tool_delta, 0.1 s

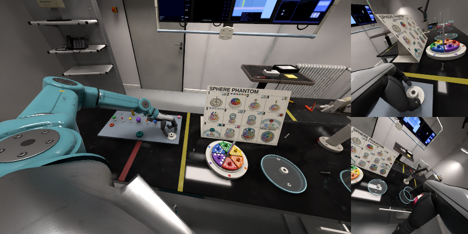R 473 137 -69, 0 100 0, 63 0 77, 96, tips 15 -12 123, 21 106 124, 4 106 125. L -26 516 442, 22 91 -35, -84 0 -54, 24, tips 15 -20 124, 15 -74 126, 7 -44 74. Base. Head 39 42. Camera 563, 0 67 74, 100 0 0

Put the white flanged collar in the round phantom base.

R500500500 L497500510500500500499t500500500i500500499m500500500 B500500500
